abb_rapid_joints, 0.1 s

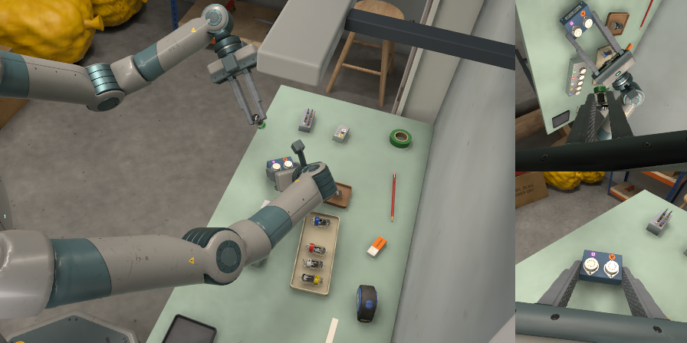R joints 56 1 -49 35 -93 60 -74, 772 99 869, 9 75 -66, 99 -12 0, 69. L joints 44 20 -11 79 -100 97 83, 702 137 1057, 6 -82 -57, 81 -29 51, 20. Torso joints 825. Camera 275 -699 1942, 30 58 -76, 91 -42 4
T_ROB_R: MoveAbsJ [55.8,0.6,-49.0,35.3,-93.5,59.7,-74.1], vmax, fine, tool0;
T_ROB_R: g_MoveTo 69.2;
T_ROB_L: MoveAbsJ [43.7,19.5,-11.5,79.2,-100.5,97.3,82.6], vmax, fine, tool0;
T_ROB_L: g_MoveTo 20.4;
Set_torso [824.9];

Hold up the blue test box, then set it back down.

T_ROB_R: MoveAbsJ [52.8,5.9,-50.0,50.1,-96.4,56.6,-64.3], vmax, fine, tool0;
T_ROB_R: g_MoveTo 59.3;
T_ROB_L: MoveAbsJ [43.3,18.6,-12.8,82.6,-104.5,95.9,93.4], vmax, fine, tool0;
T_ROB_L: g_MoveTo 0.1;
